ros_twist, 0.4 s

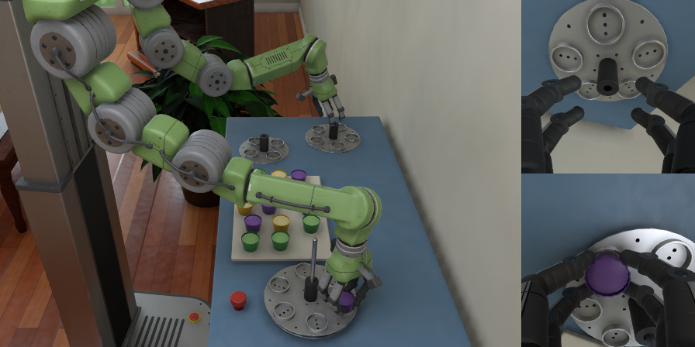R 608 -278 50, 0 0 -100, -79 -61 0, 23, tips 19 -19 146, 18 19 146, -18 21 147, -18 -21 146. L 571 460 91, 30 17 -94, -49 87 0, 54, tips 19 35 147, 18 -35 147, -18 -34 147, -18 34 147. Base. Camera 518 -1054 919, -9 81 -58, 99 12 0

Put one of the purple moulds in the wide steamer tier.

right_twist: {linear: {x: 0.000, y: 0.000, z: 0.000}, angular: {x: 0.00, y: 0.00, z: 0.00}}
right_gripper: {position: 0.025}
right_thumb: {thumb_x: 0.001, thumb_y: -0.026, thumb_z: 0.008}
right_index: {index_x: 0.000, index_y: 0.036, index_z: 0.011}
right_middle: {middle_x: 0.000, middle_y: 0.041, middle_z: 0.012}
right_ring: {ring_x: 0.000, ring_y: -0.035, ring_z: 0.011}
left_twist: {linear: {x: 0.000, y: 0.000, z: 0.000}, angular: {x: 0.00, y: 0.00, z: 0.00}}
left_gripper: {position: 0.053}
left_thumb: {thumb_x: 0.000, thumb_y: 0.000, thumb_z: 0.000}
left_index: {index_x: 0.000, index_y: 0.000, index_z: 0.000}
left_middle: {middle_x: 0.000, middle_y: 0.000, middle_z: 0.000}
left_ring: {ring_x: 0.000, ring_y: 0.000, ring_z: 0.000}
cmd_vel: {linear: {x: 0.000, y: 0.000}, angular: {z: 0.000}}
